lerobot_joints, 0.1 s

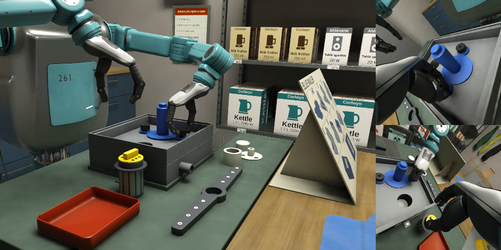R joints 104 58 -82 129 -106 70 -136, 456 -162 214, 0 0 -100, 86 51 0, 49, tips 15 15 125, 24 79 125, 6 79 125. L joints 91 16 -87 63 119 -79 -78, 516 30 99, 0 0 -100, 51 86 0, 23, tips 15 -26 125, 24 -64 126, 7 -64 126. Torso joints 271. Base. Camera 932 -725 348, -45 85 -26, 88 47 3
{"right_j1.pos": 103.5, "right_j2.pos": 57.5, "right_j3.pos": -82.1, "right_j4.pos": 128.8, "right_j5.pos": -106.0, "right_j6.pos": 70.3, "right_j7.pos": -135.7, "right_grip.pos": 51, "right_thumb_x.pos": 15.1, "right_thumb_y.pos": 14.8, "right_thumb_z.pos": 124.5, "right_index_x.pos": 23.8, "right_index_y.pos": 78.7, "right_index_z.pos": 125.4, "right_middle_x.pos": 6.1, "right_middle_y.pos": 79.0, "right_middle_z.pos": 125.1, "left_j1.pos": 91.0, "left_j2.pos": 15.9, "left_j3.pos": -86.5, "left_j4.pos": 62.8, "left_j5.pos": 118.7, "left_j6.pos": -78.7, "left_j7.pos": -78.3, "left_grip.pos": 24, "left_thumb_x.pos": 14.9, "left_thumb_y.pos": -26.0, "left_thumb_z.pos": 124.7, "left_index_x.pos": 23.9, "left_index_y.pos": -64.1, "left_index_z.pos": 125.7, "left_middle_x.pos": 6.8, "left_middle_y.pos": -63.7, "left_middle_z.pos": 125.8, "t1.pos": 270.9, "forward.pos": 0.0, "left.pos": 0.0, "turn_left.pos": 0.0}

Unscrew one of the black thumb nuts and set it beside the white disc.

{"right_j1.pos": 103.6, "right_j2.pos": 57.6, "right_j3.pos": -82.0, "right_j4.pos": 128.8, "right_j5.pos": -105.9, "right_j6.pos": 70.3, "right_j7.pos": -135.8, "right_grip.pos": 51, "right_thumb_x.pos": 15.3, "right_thumb_y.pos": 14.6, "right_thumb_z.pos": 124.5, "right_index_x.pos": 23.7, "right_index_y.pos": 78.8, "right_index_z.pos": 125.4, "right_middle_x.pos": 6.0, "right_middle_y.pos": 79.0, "right_middle_z.pos": 125.1, "left_j1.pos": 93.0, "left_j2.pos": 25.4, "left_j3.pos": -90.9, "left_j4.pos": 80.5, "left_j5.pos": 111.7, "left_j6.pos": -59.0, "left_j7.pos": -48.4, "left_grip.pos": 6, "left_thumb_x.pos": 15.9, "left_thumb_y.pos": -40.6, "left_thumb_z.pos": 121.2, "left_index_x.pos": 22.9, "left_index_y.pos": -59.0, "left_index_z.pos": 124.2, "left_middle_x.pos": 5.7, "left_middle_y.pos": -58.6, "left_middle_z.pos": 123.2, "t1.pos": 270.3, "forward.pos": 0.0, "left.pos": 0.1, "turn_left.pos": 0.0}
